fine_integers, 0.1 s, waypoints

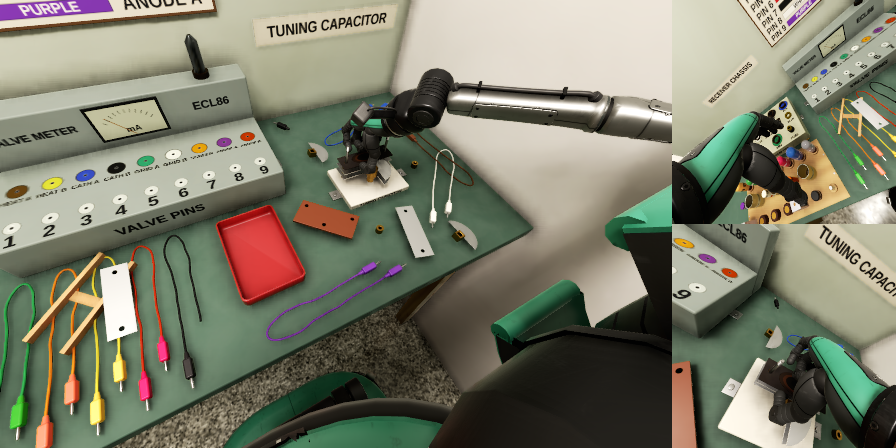R 509 -309 851, 0 14 -99, 100 0 0, 28, tips 16 17 107, 16 76 107, 6 44 74, -10 40 66, -22 39 60. L 320 378 1071, 0 0 -100, -100 0 0, 96, tips 15 12 123, 21 -106 124, 4 -106 125, -13 -107 122, -28 -104 102. Base. Head -28 47. Camera 134 -37 1260, 49 -32 -81, -46 -89 7
50872,-30882,85088,-21553,-21441,-1421,2767,1613,1718,10661,1630,7594,10726,640,4377,7431,-980,4022,6622,-2158,3892,5995,31980,37789,107117,22226,-22198,-2,9600,1510,1202,12308,2107,-10567,12423,401,-10620,12530,-1251,-10690,12154,-2811,-10438,10221,0,0,0,-4814,8199

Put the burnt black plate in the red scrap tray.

50834,-30909,84775,-21559,-21453,-1427,2742,1658,1766,10633,1645,7606,10699,641,4387,7433,-981,4024,6631,-2139,3894,6005,32054,37780,107105,22225,-22196,-2,9600,1510,1202,12308,2107,-10567,12423,401,-10620,12530,-1251,-10690,12154,-2811,-10438,10221,24,-22,5,-4812,8197
